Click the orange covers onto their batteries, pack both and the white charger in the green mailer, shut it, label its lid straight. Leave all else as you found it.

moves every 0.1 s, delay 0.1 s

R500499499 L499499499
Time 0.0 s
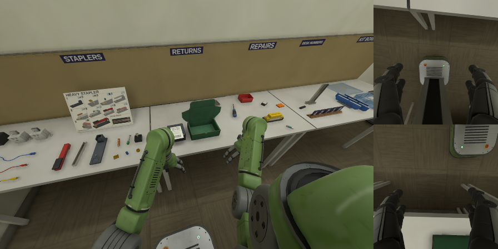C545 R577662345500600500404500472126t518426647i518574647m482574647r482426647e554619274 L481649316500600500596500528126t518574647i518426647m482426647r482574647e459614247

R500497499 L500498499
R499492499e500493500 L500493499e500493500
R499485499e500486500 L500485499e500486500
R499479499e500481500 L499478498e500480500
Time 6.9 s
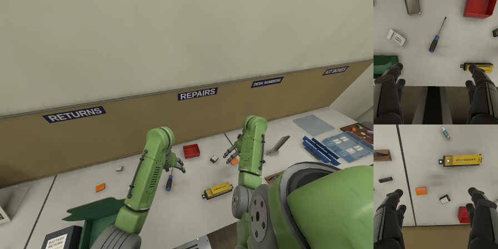C545 R577661345500600500404500472126t518426647i518574647m482574647r482426647e553618274 L481648315500600500596500528126t518574647i518426647m482426647r482574647e459613247

R505513507500515500500t500510500i500490500m500490500r500510500
R508520512500523500500t500512500i500489500m500489500r500511500
R511526515500529500500t500510500i500489500m500489500r500511500
R512528517501533500500t500507500i500489500m500489500r500511500
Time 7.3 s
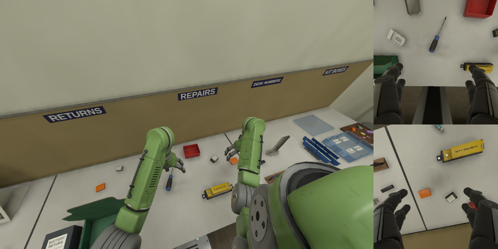C545 R580668349500600499400500497110t518437647i518563647m482563647r482437647e555622278 L481648316500600500596500528126t518574647i518426647m482426647r482574647e459613247

R512529517501534499500t500505500i500489500m500489500r500511500
R512529516501534499500t500505500i500489500m500489500r500511500
R512529516501534499500t500506500i500489500m500489500r500511500
R512529517501534500500t500507500i500489500m500489500r500511500
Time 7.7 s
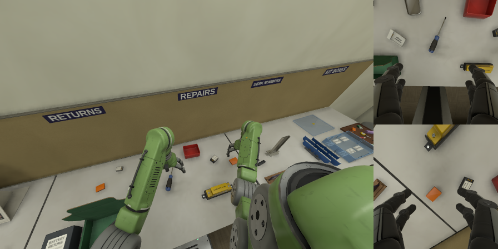C545 R585681357500600499411500546089t518445647i518550647m482550647r482450647e558629285 L481648315500600500596500528126t518574647i518426647m482426647r482574647e459613247

R512529517501533500500t500508500i500491500m500491500r500509500
R512528517501532499500t500509500i500496500m500496500r500504500
R511525515501530499500t500509500i500497500m500497500r500503500
R508519511501523499500t500498500
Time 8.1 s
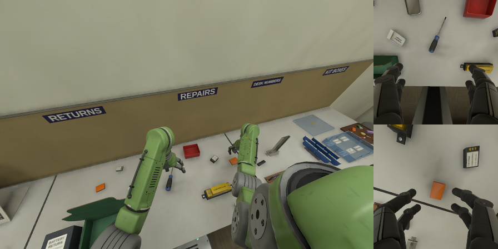C545 R590694364500600499443501582070t518455647i518541647m482541647r482459647e562633292 L481648315500600500596500528126t518574647i518426647m482426647r482574647e459613247

R505512506502516499500t500506500i500485498m500485498r500515498
R502506503502509500500t500502500i500499500m500499500r500501500
R500502501501504500500t500504500i500502500m500502500r500498500
Rt500502499
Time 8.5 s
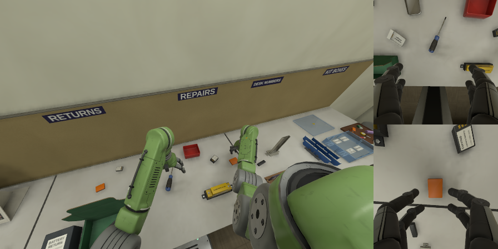C545 R592699368500600500461500592059t518459647i518534647m482534647r482466647e564633296 L481648315500600500596500528126t518574647i518426647m482426647r482574647e459613246

R500499499
hold
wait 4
R499498498
hold
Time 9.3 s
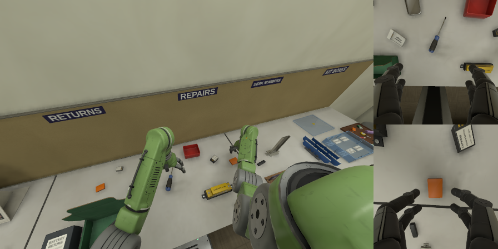C545 R593699368500600500462500592062t518461646i518539647m482539647r482461647e564633296 L481648315500600500596500528126t518574647i518426647m482426647r482574647e459613247

R499498498
hold
hold
R499508499
R500518498500501500500
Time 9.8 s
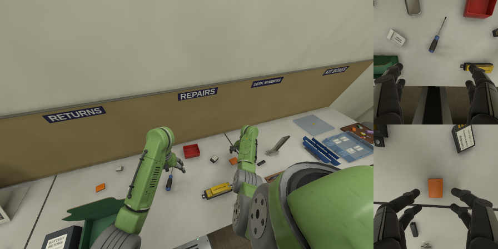C545 R593699368500600500462500592062t518461646i518539647m482539647r482461647e564633296 L481648315500600500596500528126t518574647i518426647m482426647r482574647e459613247

R500526498
R500530499
R500527499
R500520499
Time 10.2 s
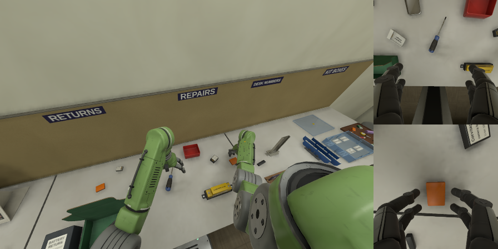C545 R593711367500600500462500593062t518461646i518539647m482539647r482461647e564635297 L481648315500600500596500528126t518574647i518426647m482426647r482574647e459613247

R500515499
R499511498
R499507497
Rt500503500i500497500m500497500r500503500
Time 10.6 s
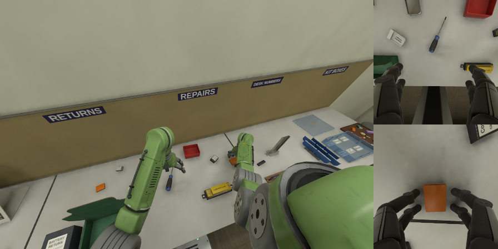C545 R593716368500600501462500593061t518461646i518539646m482539647r482461646e565635298 L481648316500600500596500528126t518574647i518426647m482426647r482574647e459613247

Rt500508500i500491500m500491500r500508500
Rt500512500i500488500m500488500r500512500
Rt500506500
Rt500504500i500495500m500495500r500506500
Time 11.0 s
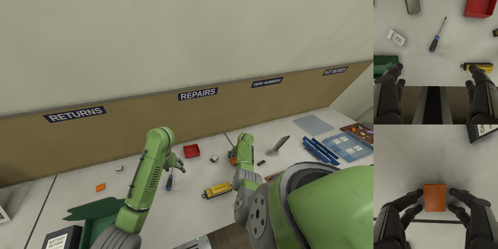C545 R593716369500600501463499593047t518470646i518533646m482532647r482466646e565635299 L481648316500600500596500528126t518574647i518426647m482426647r482574647e459613247

Rt500503500i500495500m500496500r500504500
Rt500500501i500499500m500499500r500500501
Rt500512497i500482496m500482495r500517496
Rt500523492i500466488m500466487r500533488
Rt500530487i500458480m500458480r500542480
